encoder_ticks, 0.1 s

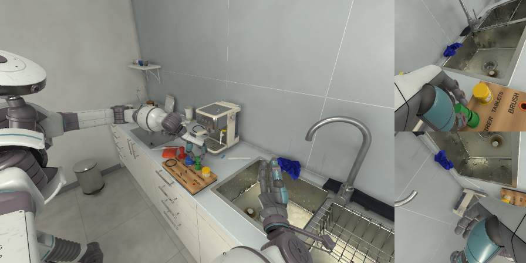R joints 115 91 -111 89 25 54 -117, 682 -590 326, 52 48 70, 47 53 -71, 36, tips 21 30 153, 34 86 155, 9 86 155. L joints 98 22 -82 101 51 -68 46, 719 -147 109, 1 0 -100, -82 57 -1, 11, tips 22 -43 152, 35 -74 154, 6 -76 153. Torso joints 487. Base. Camera 217 -811 696, 55 71 -45, 77 -63 -5
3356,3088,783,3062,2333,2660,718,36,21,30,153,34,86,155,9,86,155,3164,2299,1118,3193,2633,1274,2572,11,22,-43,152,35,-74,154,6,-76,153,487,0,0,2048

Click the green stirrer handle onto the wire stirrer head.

3355,3086,782,3060,2334,2660,718,36,21,30,153,34,86,155,9,86,155,3163,2298,1118,3192,2633,1274,2572,0,27,-83,132,31,-54,145,7,-55,143,487,0,0,2048
